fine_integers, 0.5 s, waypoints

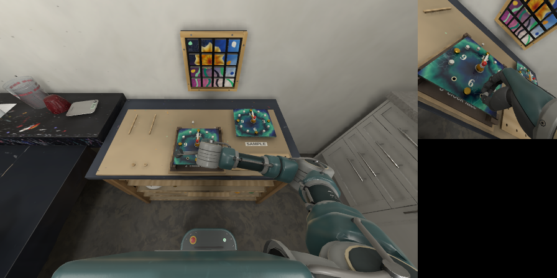R 445 11 884, 0 0 -100, 100 0 0, 3, tips 15 38 123, 23 54 125, 6 57 125, -10 43 56, -22 42 50. Base. Head 0 54. Camera 126 -3 1455, 59 0 -81, 0 -100 0
44474,1148,88364,22213,22161,-41,298,1535,3780,12327,2337,5448,12499,571,5708,12485,-1000,4312,5590,-2200,4203,5046,0,0,0,-14,9410

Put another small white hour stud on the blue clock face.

44509,1264,87464,22210,22162,-19,0,1560,5089,11831,2192,4769,12234,559,4925,12105,-1011,4335,5586,-2162,4205,5035,18,-9,0,-5,9412
